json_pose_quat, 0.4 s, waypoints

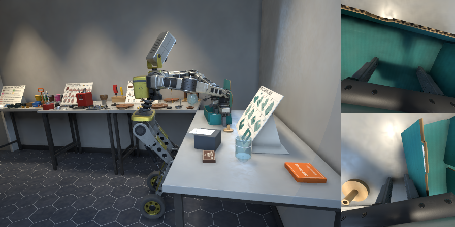R 506 -259 12, 0 -1 -100, 0 100 -1, 28. L 494 2 15, 0 0 -100, 0 100 0, 91. Base. Camera 222 -1571 418, -5 97 -23, 100 4 -6
{"right": {"position": [0.506, -0.259, 0.012], "rotation": [0.000, -0.001, -1.000, 0.004], "gripper": 0.028}, "left": {"position": [0.494, 0.002, 0.015], "rotation": [0.002, 0.000, 1.000, 0.000], "gripper": 0.091}, "base": [0.000, 0.000, 0.000]}

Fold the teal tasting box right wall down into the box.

{"right": {"position": [0.506, -0.251, 0.021], "rotation": [0.002, 0.003, -1.000, -0.011], "gripper": 0.030}, "left": {"position": [0.494, 0.002, 0.003], "rotation": [0.000, 0.001, 1.000, 0.000]}}
